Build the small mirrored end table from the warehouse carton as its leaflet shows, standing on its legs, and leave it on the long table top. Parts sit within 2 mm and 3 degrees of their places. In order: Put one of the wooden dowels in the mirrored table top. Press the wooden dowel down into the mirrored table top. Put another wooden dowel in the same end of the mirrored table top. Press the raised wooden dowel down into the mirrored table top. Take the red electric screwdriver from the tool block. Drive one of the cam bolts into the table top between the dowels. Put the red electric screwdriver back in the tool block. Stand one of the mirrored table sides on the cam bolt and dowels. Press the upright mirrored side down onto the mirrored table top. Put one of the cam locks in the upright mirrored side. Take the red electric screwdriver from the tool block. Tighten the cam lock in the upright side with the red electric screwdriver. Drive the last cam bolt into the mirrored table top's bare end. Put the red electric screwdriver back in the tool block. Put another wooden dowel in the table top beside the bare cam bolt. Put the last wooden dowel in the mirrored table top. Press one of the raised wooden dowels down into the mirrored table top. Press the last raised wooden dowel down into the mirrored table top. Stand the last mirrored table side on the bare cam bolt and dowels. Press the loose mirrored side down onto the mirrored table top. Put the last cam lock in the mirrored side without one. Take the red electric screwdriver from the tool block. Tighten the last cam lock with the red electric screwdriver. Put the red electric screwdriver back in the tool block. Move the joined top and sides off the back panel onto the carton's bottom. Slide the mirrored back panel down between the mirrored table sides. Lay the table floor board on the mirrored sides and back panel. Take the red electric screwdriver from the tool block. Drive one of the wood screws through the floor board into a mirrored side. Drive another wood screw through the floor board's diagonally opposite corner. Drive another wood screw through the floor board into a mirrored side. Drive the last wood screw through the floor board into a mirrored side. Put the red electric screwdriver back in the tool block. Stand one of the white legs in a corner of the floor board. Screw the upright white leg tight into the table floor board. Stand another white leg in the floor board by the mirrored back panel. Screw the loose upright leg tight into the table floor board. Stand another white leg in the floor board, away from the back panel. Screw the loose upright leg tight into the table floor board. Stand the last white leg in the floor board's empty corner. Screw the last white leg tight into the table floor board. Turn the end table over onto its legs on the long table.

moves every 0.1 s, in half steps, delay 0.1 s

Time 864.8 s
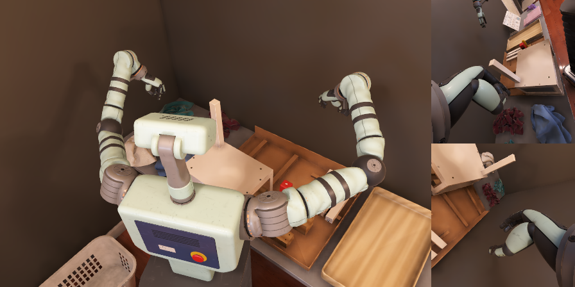C543 R588703505531590529424505565045t513511605i518568605m504569605e589687411 L417705543500600500400500505000t518463568i515460604m505463562e379699487

R500520496e498534508 L500520496e487510498
R500530496e500542509 L499530497e491524500
R499536497e501546507 L501534498e493530501
R498544499e502550505 L498544499e491536500
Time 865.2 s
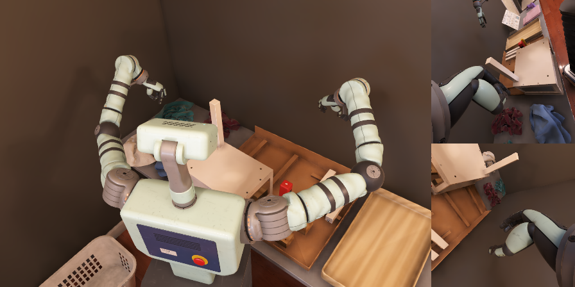C543 R588711504531590529424505565045t513511605i518568605m504569605e590696411 L418712543500600500400500505000t518463568i514460604m505463562e376704487

R498540499e502544505 L498542499e493534501
R499534497e502538505 L497534496e495532502
R499528497e501534507 L497528496e496528503
R499526497e501532507 L499528497e498528504
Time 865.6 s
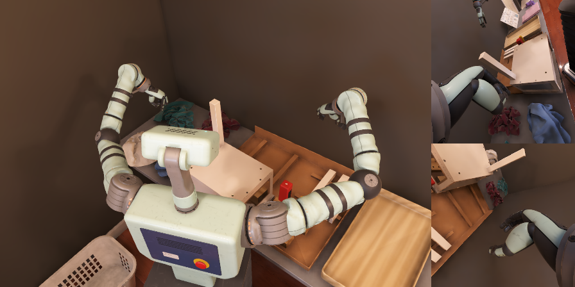C543 R588719505531590529424505565045t513511605i518568605m504569605e590703411 L417720543500600500400500505000t518463568i515460604m505463562e374710486

R499526497e501532507 L499526497e497528505
R499536497e504540506 L499534497e497536505
R499536497e503542508 L501534498e499536506
R500530500e503536508 L501532498e497532505
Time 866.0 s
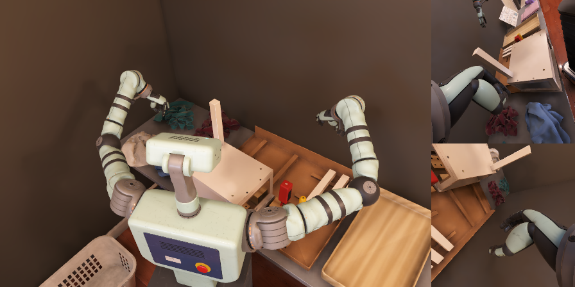C543 R588727505531590529424505565045t513511605i518568605m504569605e591711412 L417728543500600500400500505000t518463568i515460604m505463562e373717487

R499532497e503536508 L499532497e496532504
R499530497e504536506 L497530496498500499500e497532505
R499530497500500500500e503536508 L499530497e497534505
R499534497e503540508 L499534497e496536507
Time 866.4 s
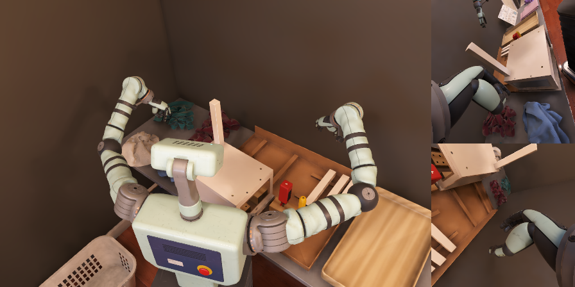C543 R589734505531590529424505565045t513511605i518568605m504569605e592719412 L418736543500600499400500505000t518463568i515460604m505463562e371724487

R499536497e504540506 L499536497e495536506
R499532497e504536506 L499532497e496534507
R499530497e504536506 L499532497e496534507
R499528497500500500500e505536509 L499528497500500500500e496532507
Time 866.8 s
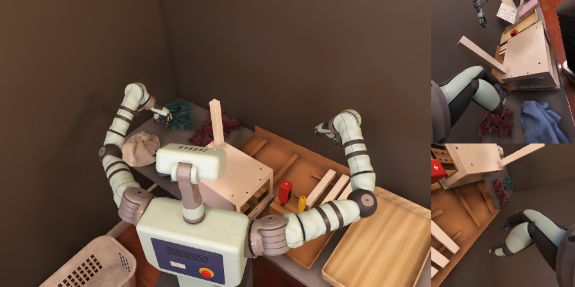C543 R589742505531590529424505565045t513511605i518568605m504569605e593728412 L418744543500600499400500505000t518463568i515460604m505463562e369732488

R499534497e505540509 L499534497e496538507
R501536498e505540507 L498536499e496538507
R501534498e505538507 L498534499e496536507
R499532497e505538507 L499532497e496534507
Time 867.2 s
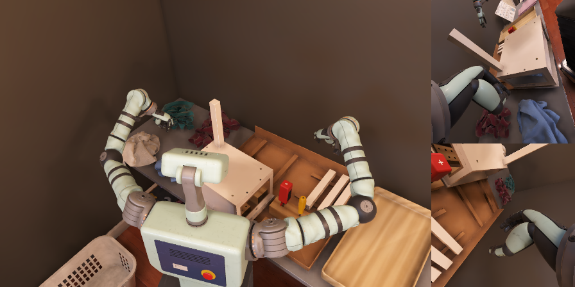C543 R589750505531590529424505565045t513511605i518568605m504569605e595736412 L418752543500600499400500505000t518463568i514460604m505463562e368740489

R497530496e505536507 L499530497e495532506
R497532496e505536507 L500532496e496536509
R499534497e505540507 L499534497e496540509
R501534498e505542507 L499536497e494538508
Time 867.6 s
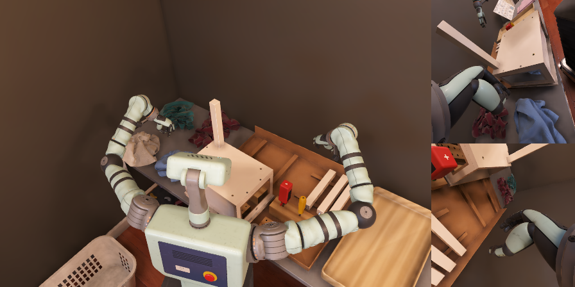C543 R588758505531590529424505565045t513511605i518568605m504569605e596744412 L418760543500600499400500505000t518463568i515460604m505463562e366748490

R501536498e505540507 L499536497e492536507
R497534496e505540507 L499534497e494538508
R498530495e505540507 L500530496e496538509
R500526496e505538507 L498524495e494532508
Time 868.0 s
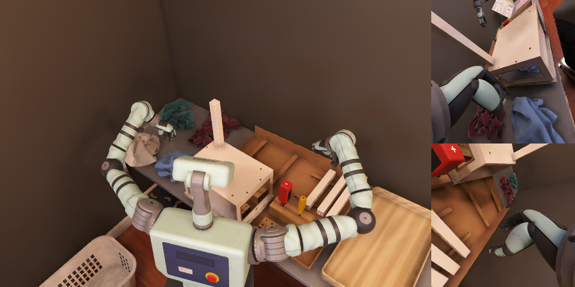C543 R588767505531590529424505565045t513511605i518568605m504569605e598755413 L418769543500600499400500505000t518463568i515460604m505463562e363758491

R500516496e505532509 L498516495e496526507
R497506496e503522508 L498508495
R498498495 L497498496503500499500
hold
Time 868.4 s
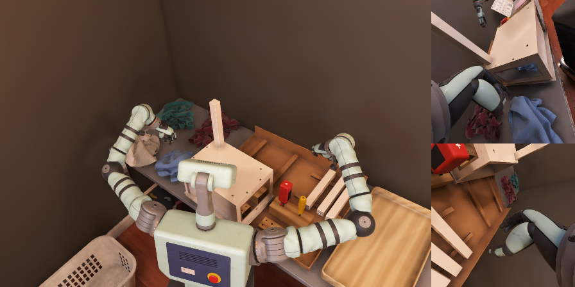C543 R588770505531590529424505565045t513511605i518568605m504569605e599758413 L417771543500600500400500505000t518463568i515460604m505463562e362761492

L500498496500500500500
hold
L500502500
hold
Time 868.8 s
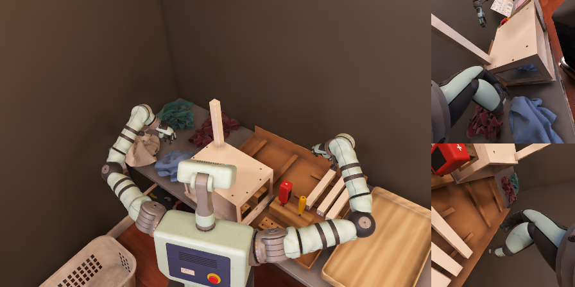C543 R588769504531590529424505565045t513511605i518568605m504569605e599758413 L417771542500600500400500505000t518463568i515460604m505463562e361761491

hold
hold
R499498497
hold
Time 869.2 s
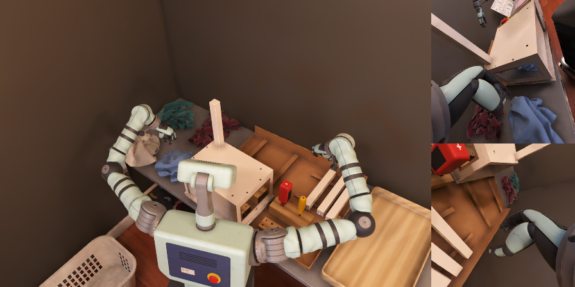C543 R588769504531590529424505565045t513511605i518568605m504569605e599758413 L417771542500600500400500505000t518463568i515460604m505463562e361761491

R500502500
R504512504503500499500
R511524510506500496500
R519544521508500493500
R526562529511498492500
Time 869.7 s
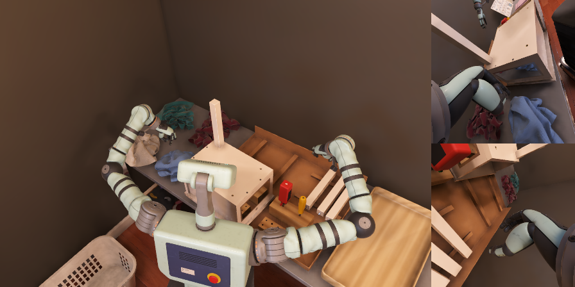C543 R590773506532589531424505565045t513511605i518568605m504569605e599760413 L417771543500600500400500505000t518463568i515460604m505463562e361761491

R531574536512498490500
R535580537513500487500
R535582537515500487500
R534582539515500487500
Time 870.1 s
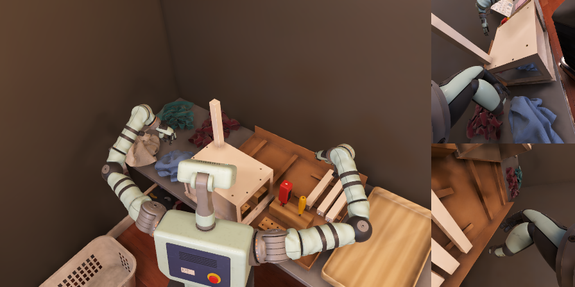C543 R597788514538584538424505565045t513511605i518568605m504569605e599770414 L417771543500600500400500505000t518463568i515460604m505463562e362761491

R532582538513500487500
R531578536512500488500
R529572532512500490500
R524564528508500493500
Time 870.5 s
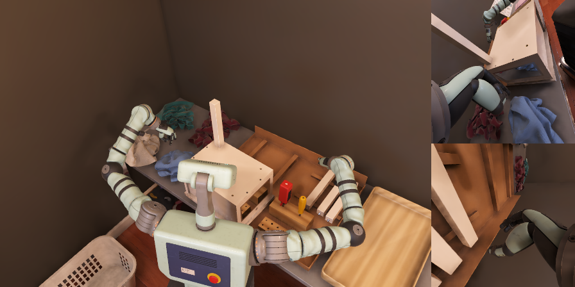C543 R604806523545576546424505565045t513511605i518568605m504569605e596783418 L417771543500600500400500505000t518463568i515460604m505463562e361761491

R517552520504500496500
R512540512504500497500
R507528508
R504516504
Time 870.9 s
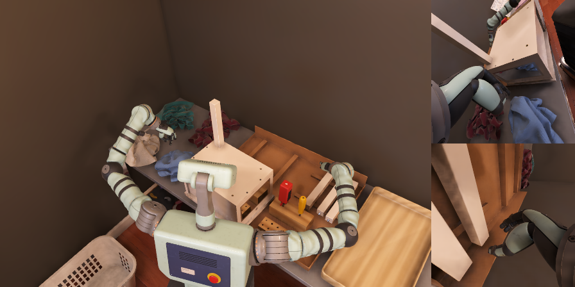C543 R609819528547573550424505565045t513511605i518568605m504569605e593791422 L417771543500600500400500505000t518463568i514460604m505463562e361761491

hold
R498498499
hold
hold
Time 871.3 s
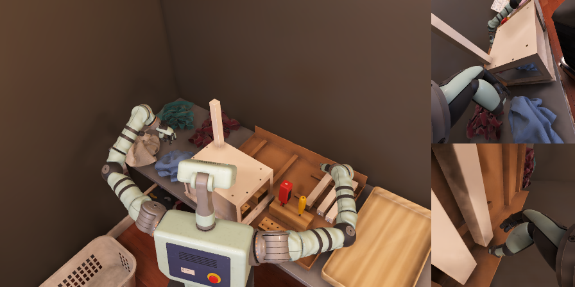C543 R609821529547573550424505565045t513511605i518568605m504569605e592792423 L417771543500600500400500505000t518463568i515460604m505463562e361761491

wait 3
R502496496
hold
hold
R501498498
hold
hold
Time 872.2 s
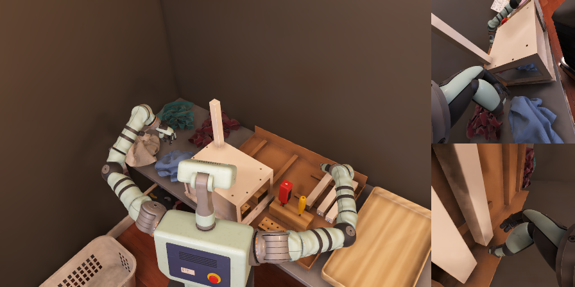C543 R610821529547573550424505565045t513511605i518568605m504569605e592792423 L417771543500600500400500505000t518463568i515460604m505463562e361761491

R497506496
R497514496
R497514496
R499512497
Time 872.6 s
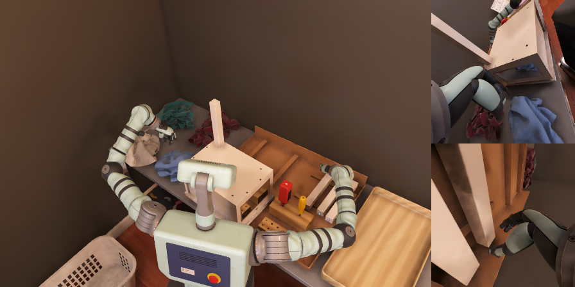C543 R610823529547573550424505565045t513511605i518568605m504569605e592793423 L417771543500600500400500505000t518463568i515460604m505463562e361761491

R499514497
R499518497
R499522497
R498522499
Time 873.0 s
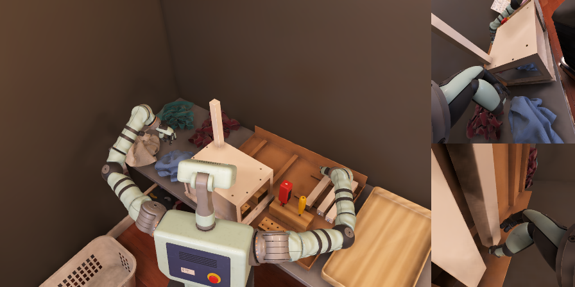C543 R610827529547573550424505565045t513511605i518568605m504569605e591795423 L417771543500600500400500505000t518463568i514460604m505463562e361761491

R498520499
R499516497
hold
hold
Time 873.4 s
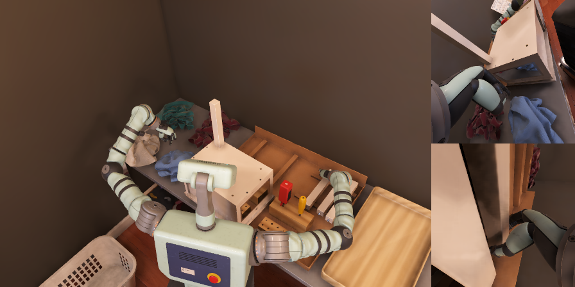C543 R610832529547573550424505565045t513511605i518568605m504569605e590798423 L417771543500600500400500505000t518463568i515460604m505463562e361761491

hold
Rt500505499i500495500m500495500
R499498497
Rt500505499i500495500m500495500
Rt500504500i500495500m500495500
